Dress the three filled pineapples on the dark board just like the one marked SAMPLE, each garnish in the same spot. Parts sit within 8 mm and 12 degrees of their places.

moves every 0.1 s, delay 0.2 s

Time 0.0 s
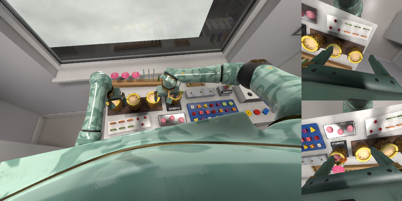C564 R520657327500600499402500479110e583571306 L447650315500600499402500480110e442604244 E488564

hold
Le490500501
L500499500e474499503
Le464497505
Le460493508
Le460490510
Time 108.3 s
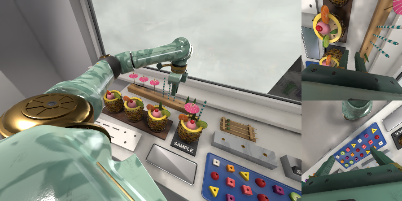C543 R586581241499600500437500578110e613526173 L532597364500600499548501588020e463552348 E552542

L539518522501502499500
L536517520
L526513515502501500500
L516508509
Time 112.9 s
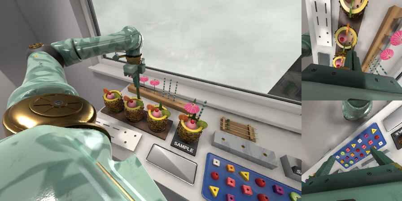C543 R586581241499600500437500578110e614526173 L479586366500600500544500590002e414536333 E552542

L497503502
L494506503
L493511504500501500500
L494514504
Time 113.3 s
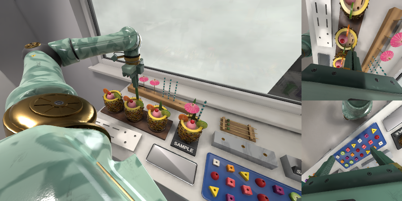C543 R586581241499600500437500578110e613526173 L478587366500600500544500590002e413535333 E552542

L497514502
L499511500
hold
L500501500
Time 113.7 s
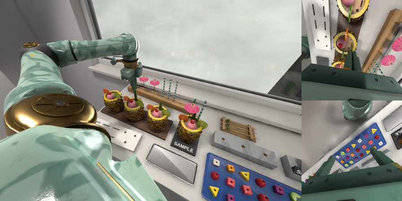C543 R586581241499600500437500578110e614526173 L476593367500600500545500589002e413535332 E552542

hold
hold
L500504499
L500510499
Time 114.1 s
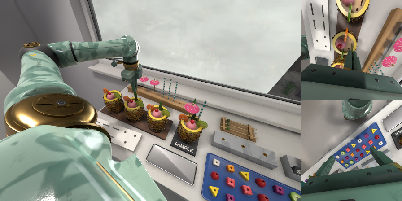C543 R586581241499600500437500578110e614526173 L476594367500600500545500589002e413535332 E552542

L500516500
L500519500
L500517500
L500512500500500500513
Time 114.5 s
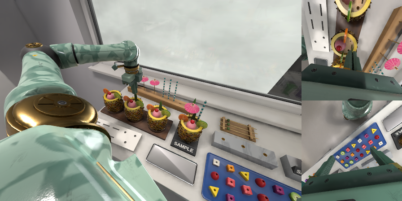C543 R586581241499600500437500578110e614526173 L476600367500600500545500589002e413536333 E552542

L499506500
hold
hold
hold
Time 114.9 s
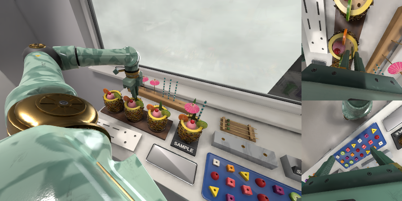C543 R586581241499600500437500578110e614526173 L476604367500600500545500589015e413537333 E552542

hold
L500491499
L500480499
L500465499
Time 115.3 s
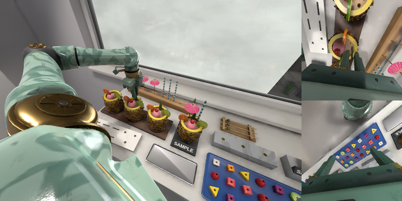C543 R586581241499600500437500578110e614526173 L476603367500600500545500589015e413536333 E552542

L504457499500500500505
L522473500
L542494502500501500500
L553507503
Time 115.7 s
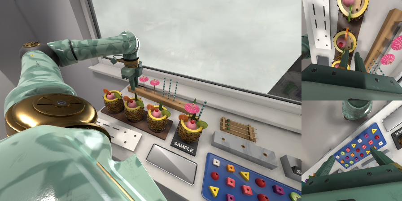C543 R586581241499600500437500578110e614526174 L480588368500600500545500589020e416537335 E552542

L555511502500501500500e548521523
L554512501e549516519
L554512501500501500500
L555513501
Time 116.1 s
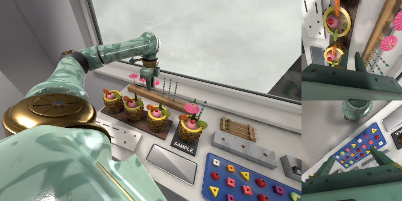C543 R586581241499600500437500578110e614526173 L503593369500600500546500589020e436546345 E552542

L556513502501501499500
L555513502501501499500
L554512502
L554513502500501499500
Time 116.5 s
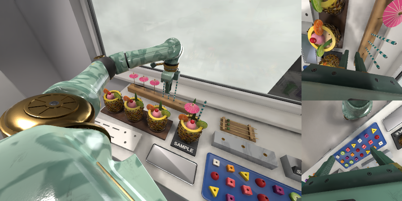C543 R586581241499600500437500578110e613526173 L527598370500600500548501588020e459552348 E552542

L555513502501502499500
L554512502
L550511502
L538508501501501499500
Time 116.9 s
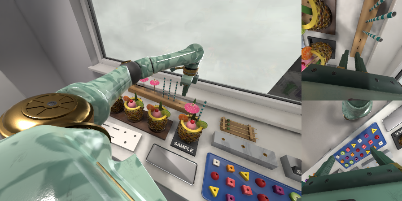C543 R586581241499600500437500578110e613526173 L551604371499600499549501587020e484555344 E552542

L524505501
L510503501
L502501501
hold
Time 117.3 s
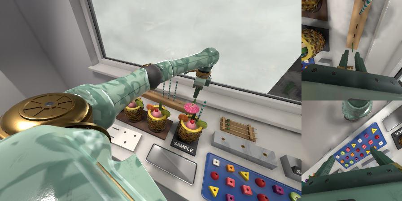C543 R586581241499600500437500578110e613526174 L562607371500600500550500587020e498554338 E552542

hold
L501504500
L501510501
L501517501
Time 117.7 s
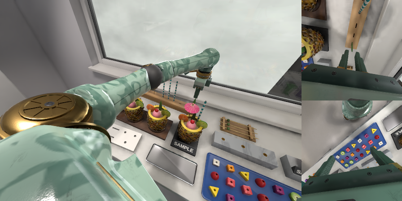C543 R586581241499600500437500578110e613526173 L562608371500600500550500587020e498555338 E552542

L500521500
L500519500
L500513500
L500506499
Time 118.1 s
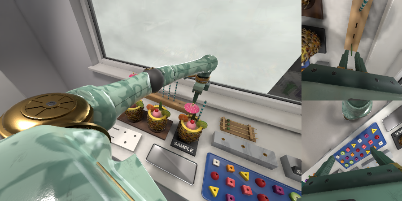C543 R586581241499600500437500578110e613526173 L563616371500600500550500587020e499558336 E552542

hold
hold
L499499500500500500480
hold
hold
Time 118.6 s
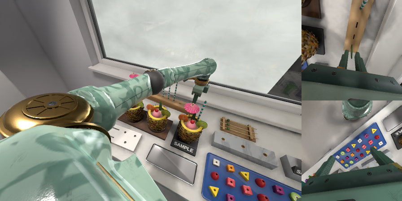C543 R586581241499600500437500578110e613526173 L563617371500600500550500587020e500559336 E552542

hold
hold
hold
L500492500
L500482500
